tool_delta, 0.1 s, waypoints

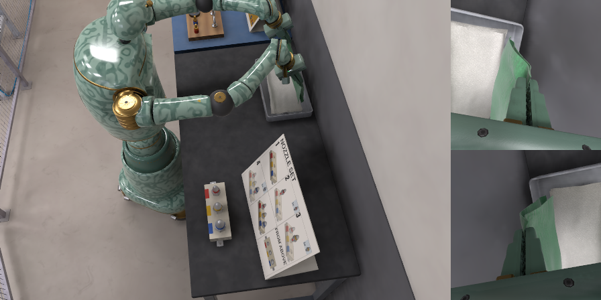R 245 1204 1007, 49 87 6, -87 49 -11, 3. L 217 1206 1231, 49 87 5, 86 -49 11, 3. Base. Camera 1402, -4 87 50, 100 4 0

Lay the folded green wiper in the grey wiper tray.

R499477520499500500503 L501523520501500500502 B500500500
